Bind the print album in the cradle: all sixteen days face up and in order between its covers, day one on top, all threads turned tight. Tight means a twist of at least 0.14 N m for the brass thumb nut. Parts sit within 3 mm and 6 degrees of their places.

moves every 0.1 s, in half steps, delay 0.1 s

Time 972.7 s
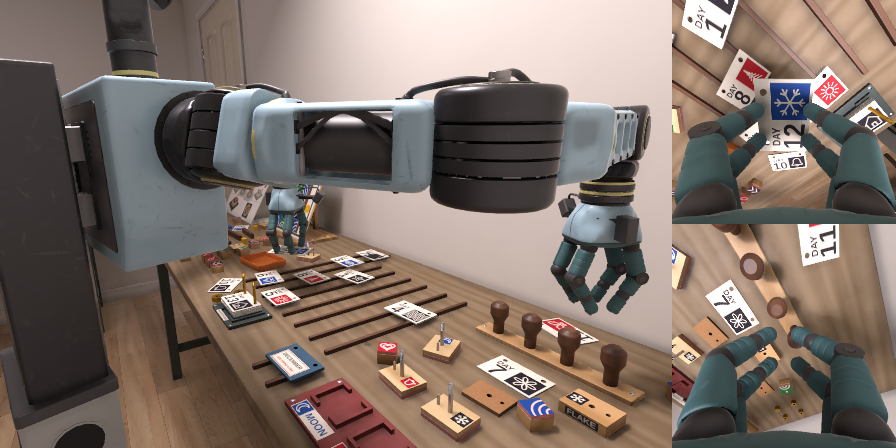C513 R587564375500600500600500503013t519485631i519515631m481515631r481485631e529509324 L471567467500600501461500408038t519527631i519473631m481473631r481527631e410505513

Re502496501 L517496366498610499500
L514496386497594501500
L509496412498572499500
L503500448498544499500
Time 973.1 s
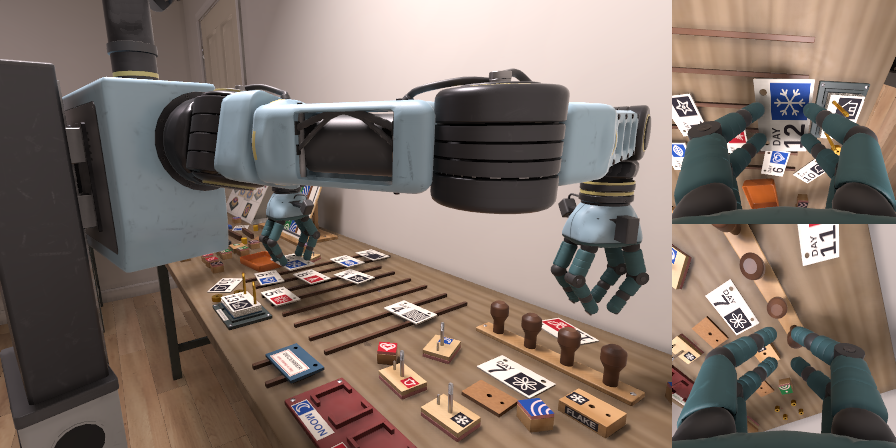C513 R587564375500600500600500503013t519485631i519515631m481515631r481485631e529508324 L475566444500600501413500450038t519527631i519473631m481473631r481527631e428503504

hold
hold
hold
L496498499498500499500
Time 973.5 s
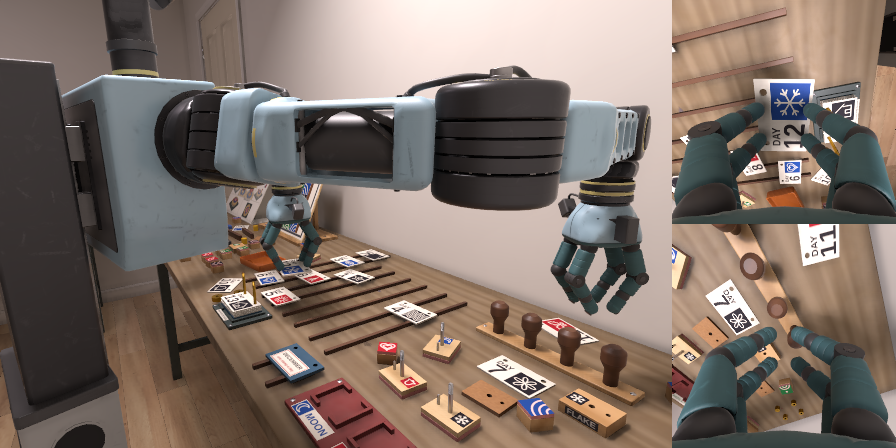C513 R587564375500600500600500503013t519485631i519515631m481515631r481485631e529508324 L476566438500600500405500468038t519527631i519473631m481473631r481527631e433503501

B500500501
B499501511
B498501528
B498502545
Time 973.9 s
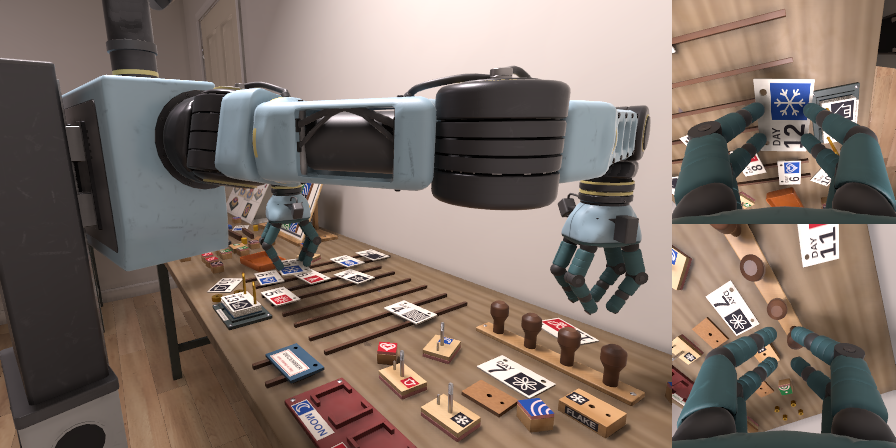C513 R587564376500600500600500503013t519485631i519515631m481515631r481485631e530508325 L475566438500600500406500467038t519527631i519473631m481473631r481527631e431503501

B497503555
B497503556
B497503547
B498502531
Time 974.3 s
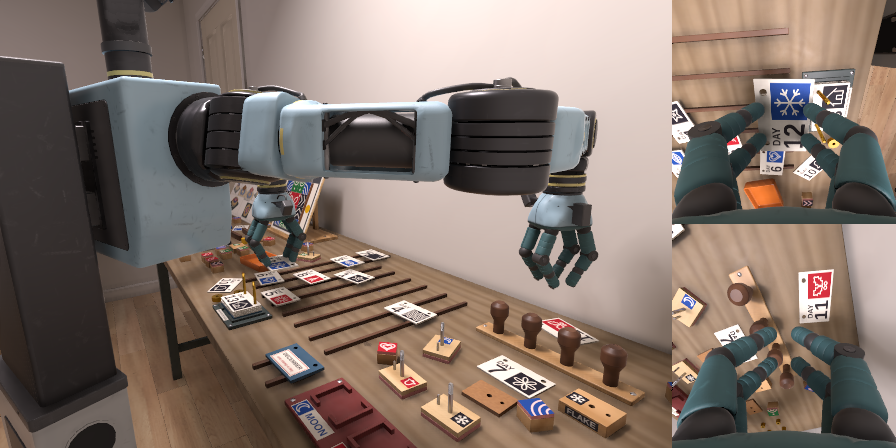C513 R585564402500600500598500518013t519485631i519515631m481515631r481485631e537508343 L466566446500600499412500453038t519527631i519473631m481473631r481527631e413503502

hold
hold
L501500498
hold
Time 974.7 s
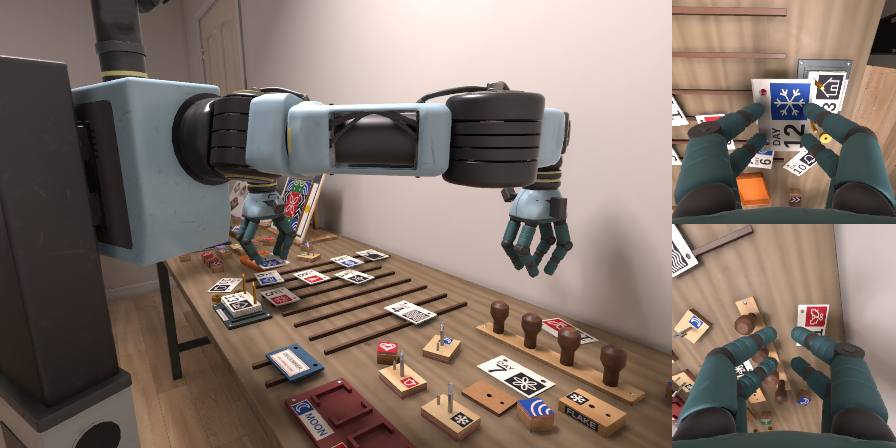C513 R584564411500600500597500524013t519485631i519515631m481515631r481485631e539508349 L462566448500600500414500448038t519527631i519473631m481473631r481527631e407503501

hold
hold
hold
hold
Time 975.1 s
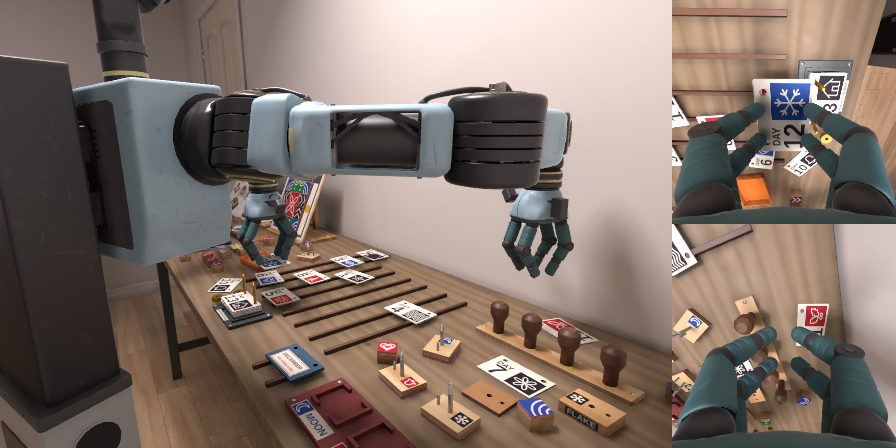C513 R584564411500600500597500524013t519485631i519515631m481515631r481485631e539508349 L462566449500600499414500448038t519527631i519473631m481473631r481527631e407503501

L498510499
L497520501
L497520503
hold
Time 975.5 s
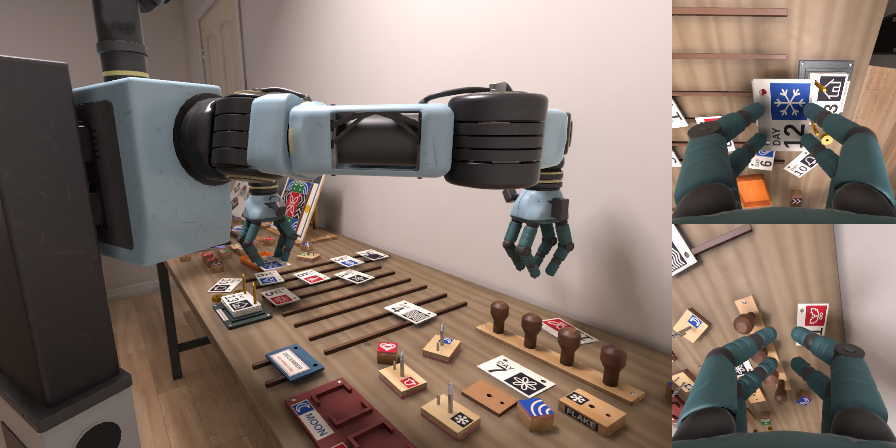C513 R584564411500600500597500523013t519485631i519515631m481515631r481485631e539508349 L462567449500600500414500448038t519527631i519473631m481473631r481527631e407504501

hold
L498500499
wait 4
L496498501
hold
hold
hold
L479502488
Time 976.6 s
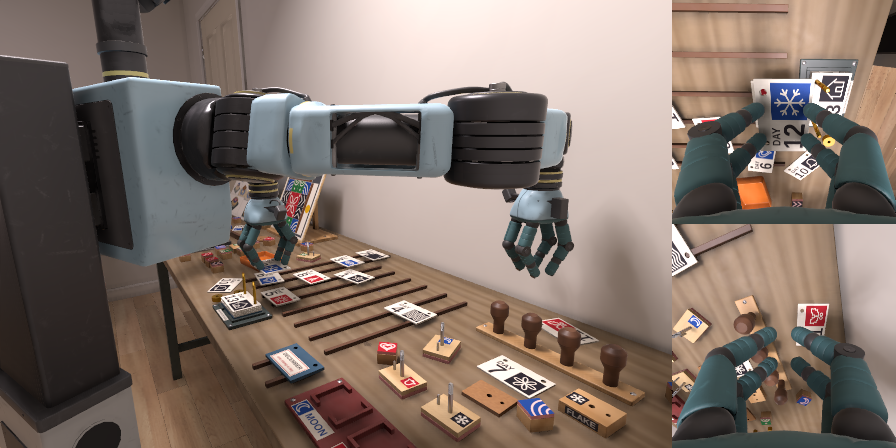C513 R584564411500600500597500523013t519485631i519515631m481515631r481485631e539508349 L462569449500600500414500448038t519527631i519473631m481473631r481527631e407505501

L459506477
L439508468
L430508463
L434508464
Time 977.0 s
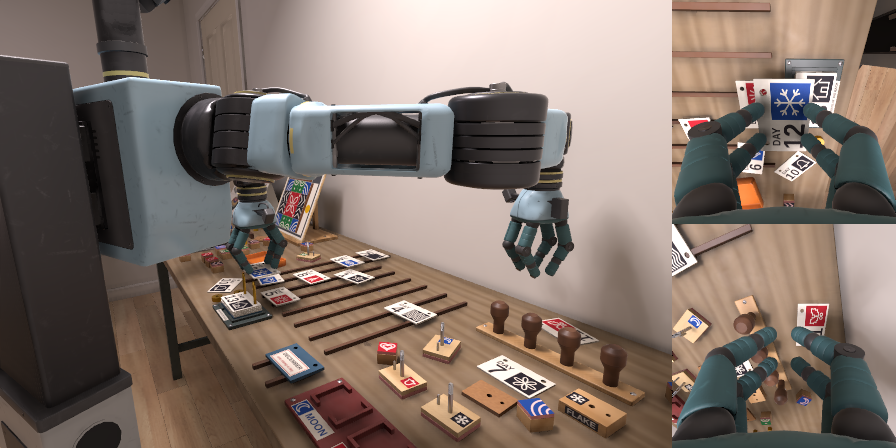C513 R584564411500600500597500524013t519485631i519515631m481515631r481485631e539508349 L456570445501600500414500448038t519527631i519473631m481473631r481527631e405505502

L445508470
L464504481
L482502492
hold
